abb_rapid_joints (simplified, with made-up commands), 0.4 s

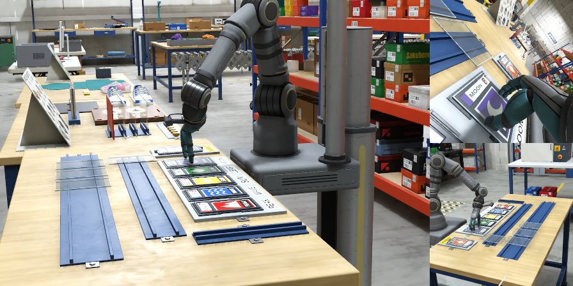R joints -43 9 -13 129 -31 68 137, 327 49 20, -4 0 -100, 0 -100 0, 52, tips 12 7 104, 17 70 105, 4 73 105. Torso joints 499. Base. Camera 642 1800 423, -21 -96 -20, -97 22 -2
MoveAbsJ [-42.8,8.9,-13.0,129.3,-31.0,67.7,137.4], v10, fine, tool0;
g_MoveTo 51.9;
Set_thumb [12.4,7.0,104.3];
Set_index [17.1,69.6,104.9];
Set_middle [3.6,73.2,105.0];
Set_torso [498.8];
Set_base [0.0,0.0,0.0];

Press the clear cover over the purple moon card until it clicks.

MoveAbsJ [-42.6,8.3,-13.1,129.4,-30.6,68.0,136.5], v10, fine, tool0;
g_MoveTo 65.0;
Set_thumb [13.6,0.9,104.2];
Set_index [19.3,82.8,104.8];
Set_middle [3.6,72.8,105.5];
Set_torso [497.1];
Set_base [0.1,0.0,0.0];
